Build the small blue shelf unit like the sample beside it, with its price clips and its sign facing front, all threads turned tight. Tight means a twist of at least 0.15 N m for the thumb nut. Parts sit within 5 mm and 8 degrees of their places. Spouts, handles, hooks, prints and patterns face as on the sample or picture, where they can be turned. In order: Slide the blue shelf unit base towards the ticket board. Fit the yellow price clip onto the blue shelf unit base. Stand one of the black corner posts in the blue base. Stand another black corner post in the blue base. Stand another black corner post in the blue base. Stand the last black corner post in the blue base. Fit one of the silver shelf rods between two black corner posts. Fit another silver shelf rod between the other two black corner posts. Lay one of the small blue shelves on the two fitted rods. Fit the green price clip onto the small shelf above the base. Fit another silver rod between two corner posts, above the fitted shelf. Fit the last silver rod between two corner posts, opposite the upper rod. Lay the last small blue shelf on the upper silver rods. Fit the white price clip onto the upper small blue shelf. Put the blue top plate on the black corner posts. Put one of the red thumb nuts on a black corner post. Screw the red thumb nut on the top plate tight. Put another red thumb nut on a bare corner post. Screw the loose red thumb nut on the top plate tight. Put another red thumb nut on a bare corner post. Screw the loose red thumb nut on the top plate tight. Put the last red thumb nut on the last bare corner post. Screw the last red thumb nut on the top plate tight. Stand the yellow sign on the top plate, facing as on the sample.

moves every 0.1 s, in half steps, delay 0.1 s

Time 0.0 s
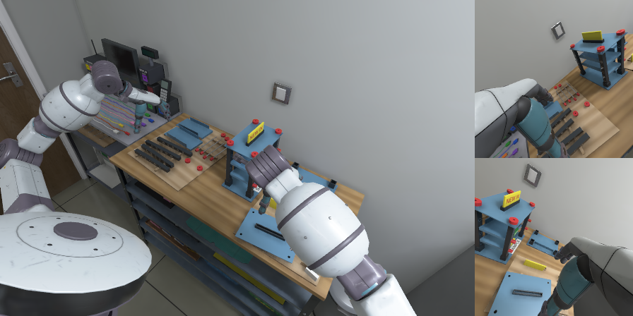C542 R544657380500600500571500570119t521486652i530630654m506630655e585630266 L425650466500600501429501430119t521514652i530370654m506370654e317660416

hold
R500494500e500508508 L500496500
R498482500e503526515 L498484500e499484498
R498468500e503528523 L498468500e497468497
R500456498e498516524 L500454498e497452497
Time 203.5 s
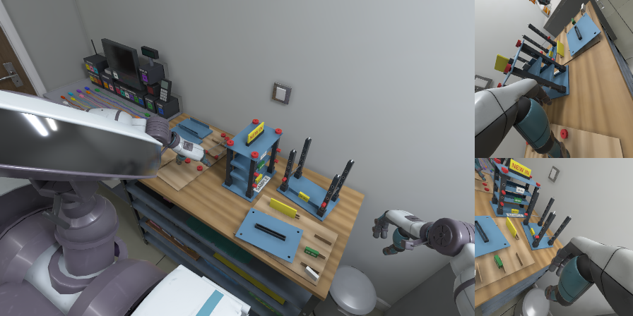C542 R628674353500600500504500600033t522531654i533584655m509584654e606604216 L465690453497592540400497497073t521506653i521378655m508446593e332624411

L452506599485466492500
L461508604488466491500
L466508607488466491500
L468508608487466493500
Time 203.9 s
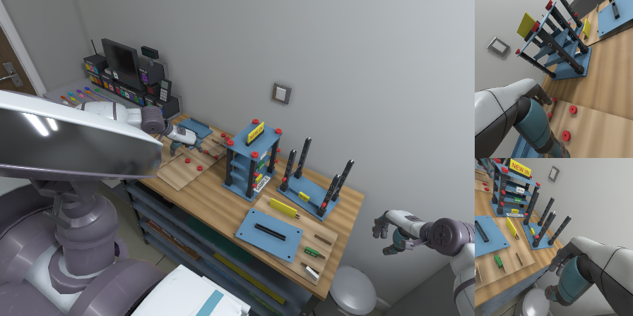C542 R628674353500600500504500600033t522531654i533584655m509584654e606604216 L455691474494596528404502472073t521506653i521378655m508446593e329623409

L470510608487466493500e524504518
L470510608488466491500e530504522
L472508608488466491500
L470512608487466493500
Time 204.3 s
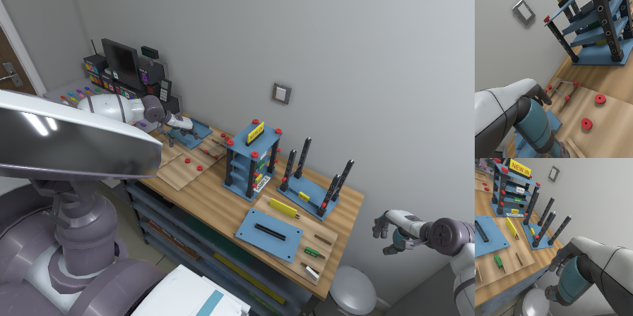C542 R628674353500600500504500600033t522531654i533584655m509584654e606604216 L448693497495599516414504449073t521506653i521378655m508446593e334625413

L470512610487466493500
L470512610490466491500
L471518604490468491500
L476528583491474494500
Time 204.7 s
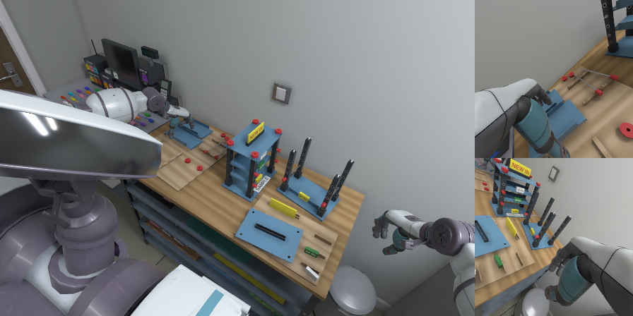C542 R628674353500600500504500600033t522531654i533584655m509584654e606604216 L441696520499600504430502429073t521506653i521378655m508446593e343628418

L484534558495482497500e539512518
L493526529
hold
hold
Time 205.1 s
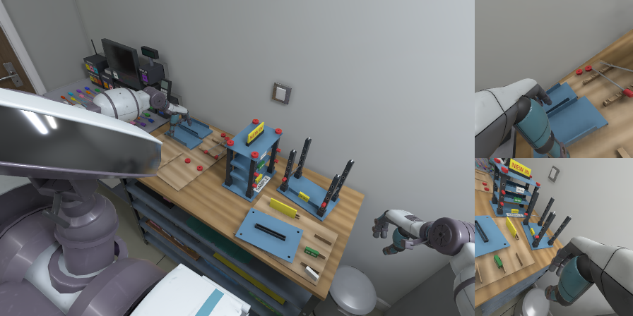C542 R628674353500600500504500600033t522531654i533584655m509584654e606604216 L438702530502600499438501421073t521506653i521378655m508446593e351631422

L500498498502500500500
hold
hold
hold
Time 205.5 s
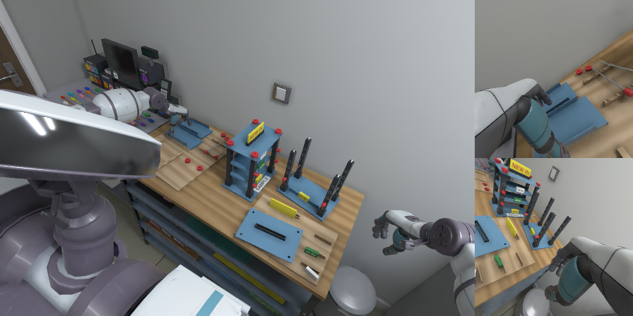C542 R628674353500600500504500600033t522531654i533584655m509584654e606604216 L438702530502600500438501421073t521506653i521378655m508446593e351631422

L514510512505498495500
L523518524513498491500
L526526529515500489500
L523524526514500491500
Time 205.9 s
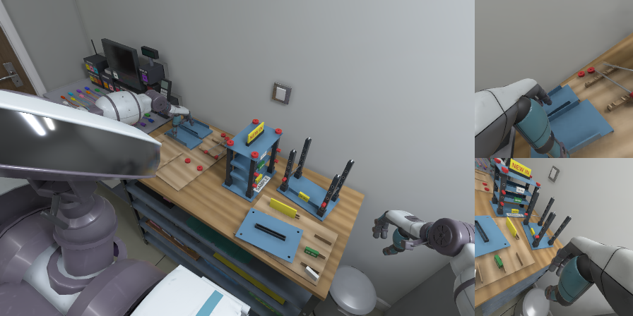C542 R628674353500600500504500600033t522531654i533584655m509584654e606604217 L442704534506600506439508421073t521506653i521378655m508446593e353633422

L515522516510500494500
L503522503
L494524492t501495501
L489524487t502494502
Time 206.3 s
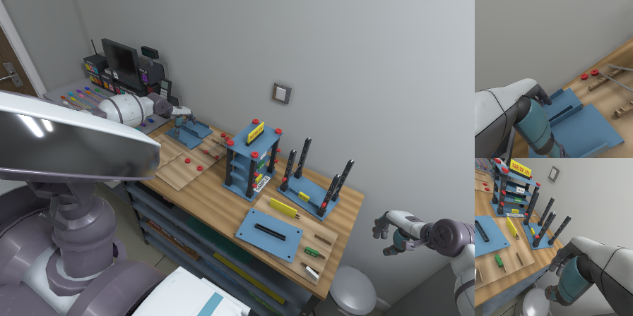C542 R628674352500600500504500600033t522531654i533584655m509584654e606604217 L444705536508599510439513422077t519510652i521378655m508446593e355636423

L483524484t503495501
L484524482503500497500t504497501
L483522484
L487512487t504497501
